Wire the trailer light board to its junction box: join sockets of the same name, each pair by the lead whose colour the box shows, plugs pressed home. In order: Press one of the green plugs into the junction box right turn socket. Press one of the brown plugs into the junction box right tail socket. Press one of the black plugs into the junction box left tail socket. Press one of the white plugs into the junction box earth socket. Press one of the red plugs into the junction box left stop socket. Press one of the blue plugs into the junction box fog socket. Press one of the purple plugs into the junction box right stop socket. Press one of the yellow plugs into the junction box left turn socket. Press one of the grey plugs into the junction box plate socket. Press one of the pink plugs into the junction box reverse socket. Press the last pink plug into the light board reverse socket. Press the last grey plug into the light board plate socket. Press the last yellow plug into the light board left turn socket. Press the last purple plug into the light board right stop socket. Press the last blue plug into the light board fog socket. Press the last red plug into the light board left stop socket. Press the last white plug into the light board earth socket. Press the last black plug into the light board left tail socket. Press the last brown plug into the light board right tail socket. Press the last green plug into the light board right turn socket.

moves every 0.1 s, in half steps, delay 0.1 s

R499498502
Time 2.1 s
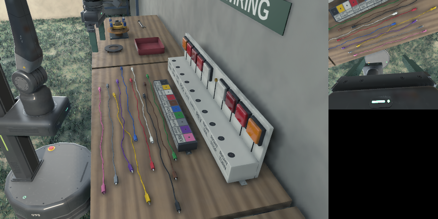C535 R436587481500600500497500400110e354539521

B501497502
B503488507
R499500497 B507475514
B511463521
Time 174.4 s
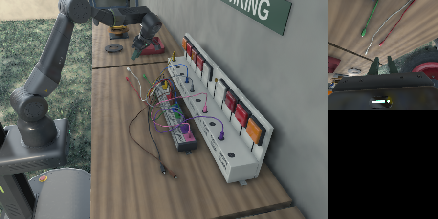C535 R457643578455585527448500415024e408562515

R468564517521544520500
R468564517522544518500
R468564517523544517500
R471562516524542515500
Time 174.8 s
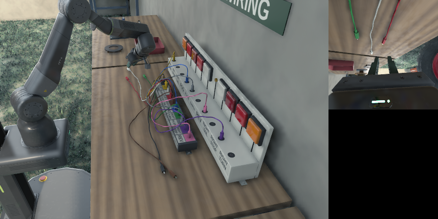C535 R449658583456572554422500437024e409561512

R476550512521536511500
R483534507514526507500
R490518502507514504500
R496508500504506500500
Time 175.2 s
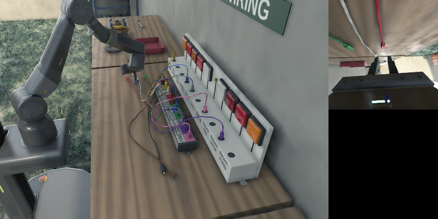C535 R444669586468559574408500460024e411562512

R498502499
R498500499500500500500
hold
hold
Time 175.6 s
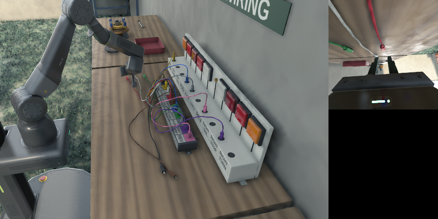C535 R444670587470558576407500463024e411562512

hold
R497506501
R495518504500498500500
R495528506
R495530506
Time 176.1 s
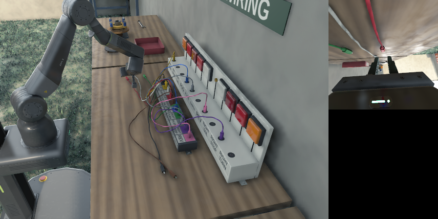C535 R443672587469558576407500462024e412563513

R496526503
R498520499500500500476
hold
hold
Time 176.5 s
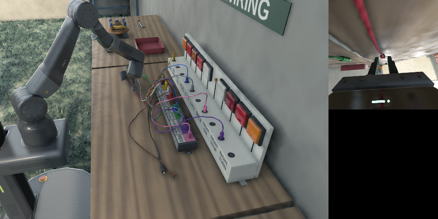C535 R443678588469558575408500462024e415567516

hold
hold
hold
R498496499
R498482499498498499500
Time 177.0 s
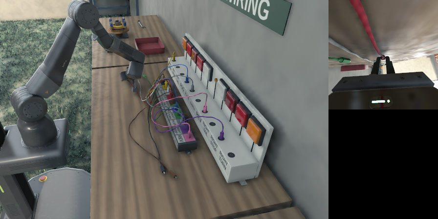C535 R443679588469558575408500462013e415567516

R503462499493496496500
R514436499482494491500
R525414500469490486500
R534402500462486482500
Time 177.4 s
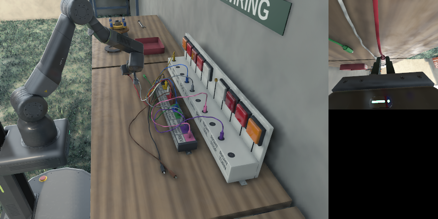C535 R445669588469566568409500458013e410562514

R543402500459484479500
R551406498458484476500
R556412496458484473500
R571428490458484473500
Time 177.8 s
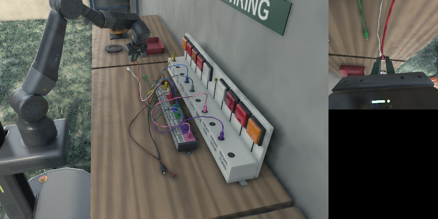C535 R455648588475588541415500448013e401557514

R584448486459484471500
R597466479459484471500
R605476476459484470500
R609482474462484469500
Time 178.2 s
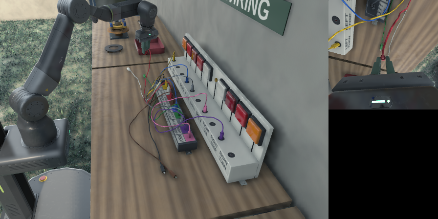C535 R475637585492599509421500438013e405564523

R609484474463484467500
R611484475464482465500
R608492480464482465500
R598518495465484463500
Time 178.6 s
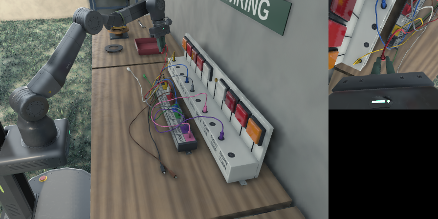C535 R499633581517597483430500429013e414579533

R585548515467484464500
R565572532473486470500
R543582534481488476500
R522568523490492485500
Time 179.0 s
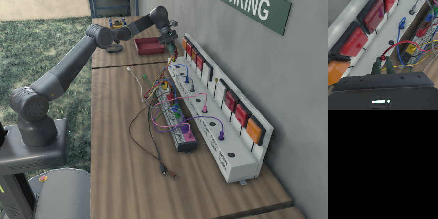C535 R514642584540586467436500423013e421600544

R506546505
R499526497
hold
R498502499
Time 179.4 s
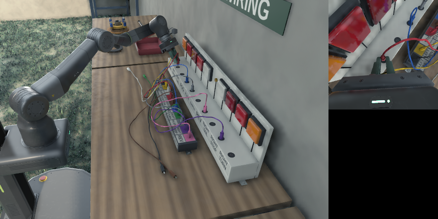C535 R517653587546581465439500421013e421605547

hold
hold
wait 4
R498496495
hold
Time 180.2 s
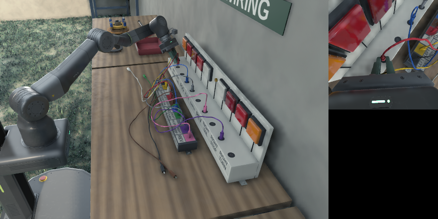C535 R517653587546581465439500421013e422606547

hold
hold
R499504497
R499508497498500499500
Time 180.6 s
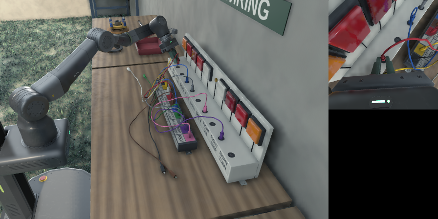C535 R517653587546581465439500421013e422605547

R498512499
R496512498
R497512496
R497516496
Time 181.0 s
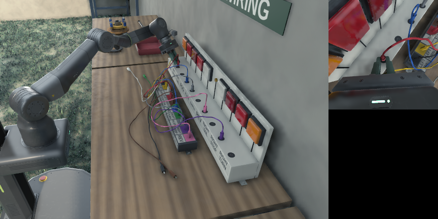C535 R517655587547581464439500421013e422606547

R499520497
R499522497
R499526497
R497524496
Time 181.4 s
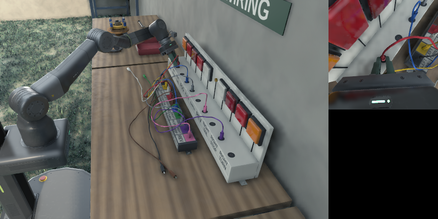C535 R517657587547580464439500421013e421606548

R497518496
R497512496
R497504496
R497498496
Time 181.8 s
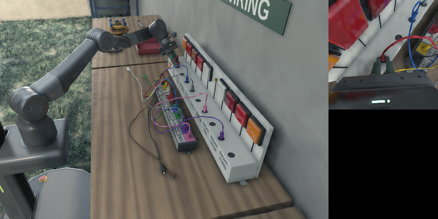C535 R517657587548580464439500421013e421606548

R497496496
hold
hold
R497496496
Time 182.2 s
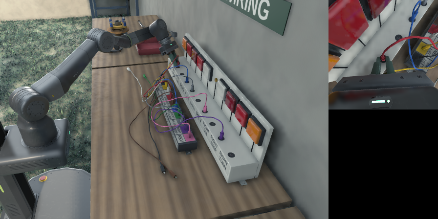C535 R517657587546581464439500421013e421606547

R497496496500502500511
hold
hold
hold
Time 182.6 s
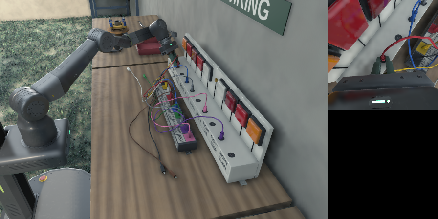C535 R517657587546581464438500421013e422606547

hold
hold
R498496499501500503500
R490482502503500504500
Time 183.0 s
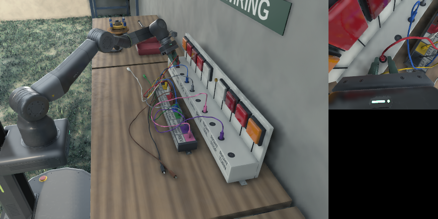C535 R517657587546581464438500421024e422606547

R479464505506502505500
R463440510510504512500
R449428511515506519500
R426426511524508528500
